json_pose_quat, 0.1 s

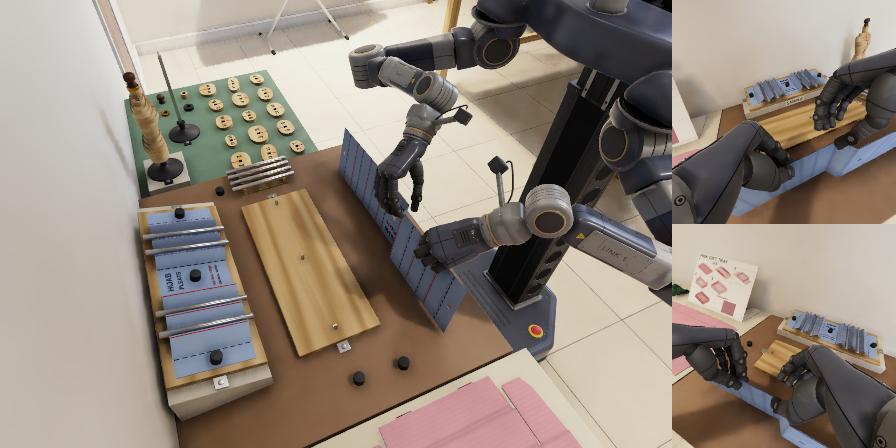R 448 63 170, 3 48 -88, 99 13 10, 23, tips 15 28 125, 21 65 126, 4 65 125, -12 65 122, -28 68 109. L 446 146 138, 6 -48 -88, -99 5 -10, 0, tips 15 -38 125, 21 -50 125, 4 -51 125, -13 -49 122, -28 -49 109. Base. Camera 812 565 790, -26 -62 -74, -92 39 -1
{"right": {"position": [0.448, 0.063, 0.170], "rotation": [0.148, -0.631, -0.735, -0.197], "gripper": 0.023, "thumb": [0.015, 0.028, 0.125], "index": [0.021, 0.065, 0.126], "middle": [0.004, 0.065, 0.125], "ring": [-0.012, 0.065, 0.122], "little": [-0.028, 0.068, 0.109]}, "left": {"position": [0.446, 0.146, 0.138], "rotation": [0.142, 0.657, -0.712, 0.203], "gripper": 0.000, "thumb": [0.015, -0.038, 0.125], "index": [0.021, -0.050, 0.125], "middle": [0.004, -0.051, 0.125], "ring": [-0.013, -0.049, 0.122], "little": [-0.028, -0.049, 0.109]}, "base": [0.000, 0.000, 0.000]}

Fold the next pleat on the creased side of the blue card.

{"right": {"position": [0.448, 0.063, 0.166], "rotation": [0.148, -0.630, -0.737, -0.197], "gripper": 0.022, "thumb": [0.015, 0.029, 0.125], "index": [0.021, 0.065, 0.125], "ring": [-0.012, 0.064, 0.122], "little": [-0.028, 0.067, 0.109]}, "left": {"rotation": [0.142, 0.658, -0.711, 0.203], "thumb": [0.016, -0.048, 0.122], "index": [0.021, -0.046, 0.124], "ring": [-0.012, -0.048, 0.121]}}
